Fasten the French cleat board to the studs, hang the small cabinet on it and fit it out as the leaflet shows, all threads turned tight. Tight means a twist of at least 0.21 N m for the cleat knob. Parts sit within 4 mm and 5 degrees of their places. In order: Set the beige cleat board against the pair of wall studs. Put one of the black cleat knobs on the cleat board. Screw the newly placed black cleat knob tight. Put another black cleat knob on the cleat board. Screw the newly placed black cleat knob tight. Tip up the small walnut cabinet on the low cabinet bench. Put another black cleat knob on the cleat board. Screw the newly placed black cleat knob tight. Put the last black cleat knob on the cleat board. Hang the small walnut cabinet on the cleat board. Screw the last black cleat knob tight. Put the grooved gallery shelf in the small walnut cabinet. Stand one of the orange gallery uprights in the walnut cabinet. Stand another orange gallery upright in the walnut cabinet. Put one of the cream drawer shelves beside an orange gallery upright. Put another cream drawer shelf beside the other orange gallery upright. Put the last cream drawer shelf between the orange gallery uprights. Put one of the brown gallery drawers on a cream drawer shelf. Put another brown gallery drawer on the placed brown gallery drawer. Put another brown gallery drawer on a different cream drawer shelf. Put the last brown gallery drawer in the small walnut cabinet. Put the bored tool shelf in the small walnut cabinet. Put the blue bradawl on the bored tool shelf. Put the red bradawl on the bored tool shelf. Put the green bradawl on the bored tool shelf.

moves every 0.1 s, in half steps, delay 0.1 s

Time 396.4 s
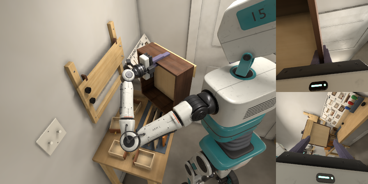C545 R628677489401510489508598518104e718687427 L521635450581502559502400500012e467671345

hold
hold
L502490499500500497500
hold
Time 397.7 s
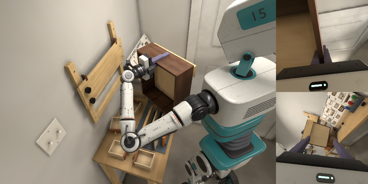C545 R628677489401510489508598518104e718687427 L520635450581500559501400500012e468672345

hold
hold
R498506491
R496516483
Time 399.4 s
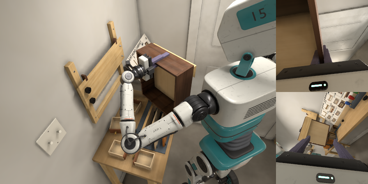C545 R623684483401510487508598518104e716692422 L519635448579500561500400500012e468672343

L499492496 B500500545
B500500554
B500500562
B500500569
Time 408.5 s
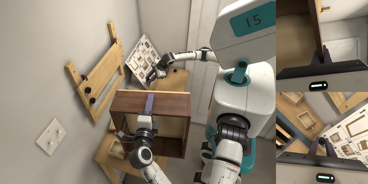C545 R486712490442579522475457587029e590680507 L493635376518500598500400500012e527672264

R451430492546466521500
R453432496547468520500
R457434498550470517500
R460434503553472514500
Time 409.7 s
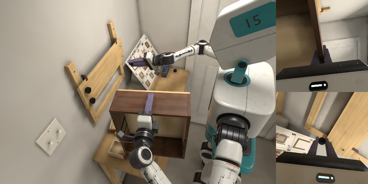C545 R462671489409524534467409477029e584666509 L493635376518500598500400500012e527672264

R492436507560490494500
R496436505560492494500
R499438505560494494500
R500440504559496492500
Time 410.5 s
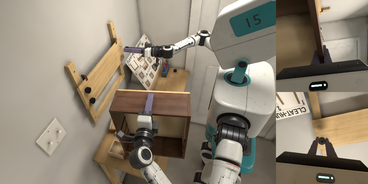C545 R458643492406502535466470411029e584649510 L493635376518500598500400500012e527672264

R490484506513500499500
R491492505
R496498500502500499500
hold
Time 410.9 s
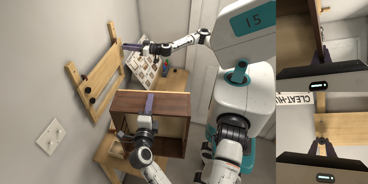C545 R456640493406499534466482408029e583647510 L493635376518500598500400500012e527672264

R503498501
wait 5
R503500501
hold
hold
R503498501
hold
hold
Re502482499
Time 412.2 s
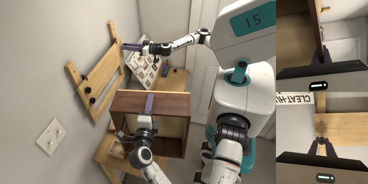C545 R455640493406500534466483407029e583647510 L493635376518500598500400500012e527672264

Re504470500
Re503466498
Re502464496
hold
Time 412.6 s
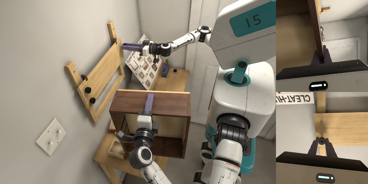C545 R455640493406500534466483407029e583642509 L493635376518500598500400500012e527672264

hold
hold
hold
R498498501
R495500503
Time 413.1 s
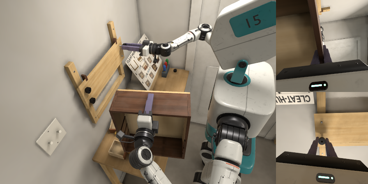C545 R455640493406500534466483407029e583639509 L493635376518500598500400500012e527672264

R492500502
R492500502
R492498502
R492498502
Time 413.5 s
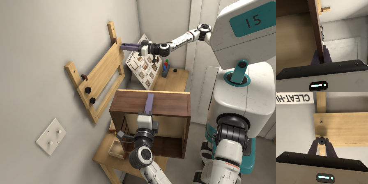C545 R453640494406500534466483407029e582639508 L493635376518500598500400500012e527672264

R494500501
R495500503
hold
hold
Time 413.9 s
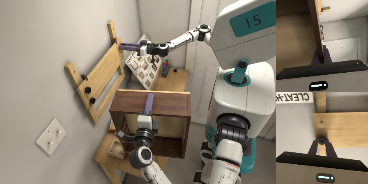C545 R452640494406500534466483407029e581639508 L493635376518500598500400500012e527672264

hold
hold
hold
R498498501455500515500
R498498501414500531500
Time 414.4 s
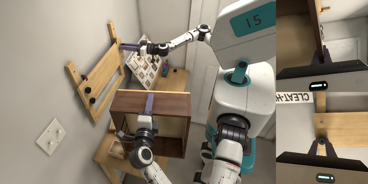C545 R452640494406500534466479408029e581639508 L493635376518500598500400500012e527672264

R498498501399500538500e494548501
R498498501397500539500
R498498501395500538500
R498498501395500538500
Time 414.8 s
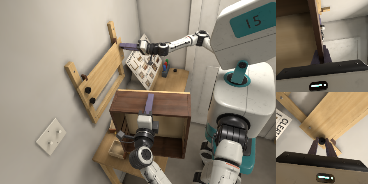C545 R452640494406500534482415450029e580649508 L493635376518500598500400500012e527672264

R498498501397500539500
R498500501397500539500e491552489
R499500503395500538500
R499500503395500538500
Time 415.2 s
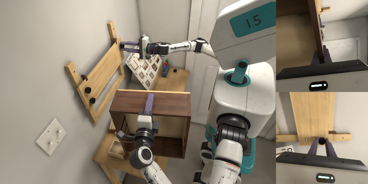C545 R452639494406500534509404525029e578661507 L493635376518500598500400500012e527672264

R499500503397500539500
R499500503396500537500
R498500501395500538500e481560465
R498500501396500540500
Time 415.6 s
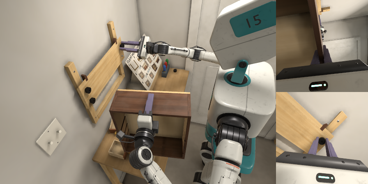C545 R452639494406500534530454583029e574674501 L493635376518500598500400500012e527672264

R498502501397500539500
R498502501396500537500
R498502501396500537500e473556437
R498502501396500537500
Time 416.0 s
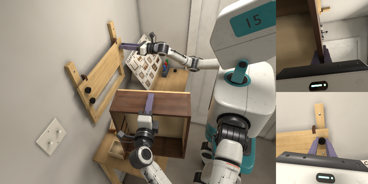C545 R452639494406500534532534589029e570687491 L493635376518500598500400500012e527672264

R498502501395500538500
R498502501395500538500e467540415
R497502499396500537500
R497500499397500539500
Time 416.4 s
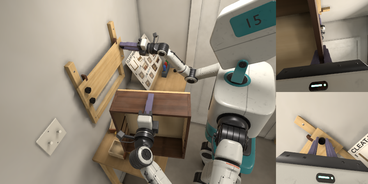C545 R452639495406500534516588546029e563697474 L493635376518500598500400500012e527672264

R497500499397500539500
R497500499395500538500e471502410
R497502499395500538500e483498449
R497500499397500539500e494498478
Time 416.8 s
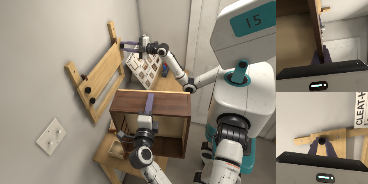C545 R452640495406500534489595471029e556700454 L493635376518500598500400500012e527672264

R497500499396500537500e493496481
R497500499402500536500e487492459
R497500499439500523500
R497500499477500509500
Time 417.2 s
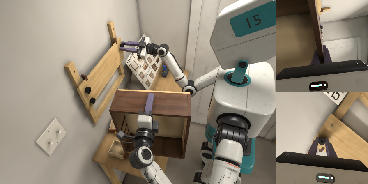C545 R452640494406500535468538413029e554700447 L493635376518500598500400500012e527672264

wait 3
R498500501500500500515
R497500499500500500513
hold
hold
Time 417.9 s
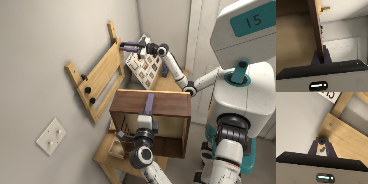C545 R452640494406500535468534412029e553699445 L493635376518500598500400500012e527672264

hold
hold
R505496501524500493500
R504496502564500478500
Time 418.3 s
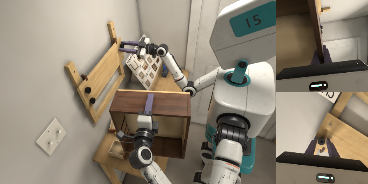C545 R451640494406500535468534412042e553699445 L493635376518500598500400500012e527672264

R503498501590500467500e528508593
R503500501599500463500
R503498501602498464500
R502498499601498462500e536480598
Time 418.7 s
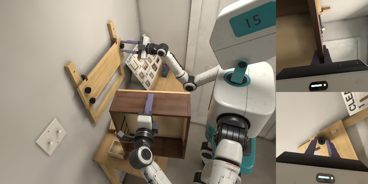C545 R451640495406500535480583448042e558700461 L493635376518501598500400501012e527672264

R503498498599500463500
R504498500599500463500
R502498499599498463500e533454585
R503498501601498462500
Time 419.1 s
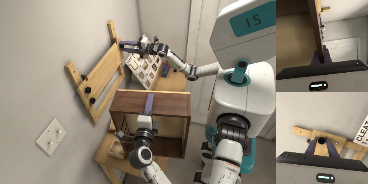C545 R451640494406500535508597522042e565695480 L493635376518500598500400501012e527672264

R504500502601500462500
R502498499599498463500e526440559
R502498499599498463500
R503500501599500463500
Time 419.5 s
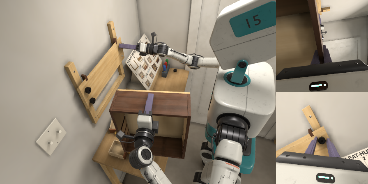C545 R451640494406499534530550581042e572683496 L493635376518500598500400500012e527672264

R502500499599500463500e521436539
R502498499601500462500
R503498501601500462500
R503498501599498463500
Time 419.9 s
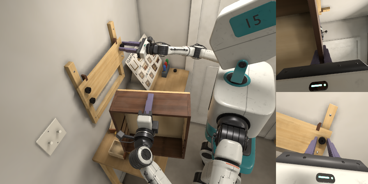C545 R451640494406500535533471590042e576669504 L493635376518500598500400500012e527672264

R503498501599498463500e513438518
R503498501601500462500
R502498499602500464500
R502498499599500463500
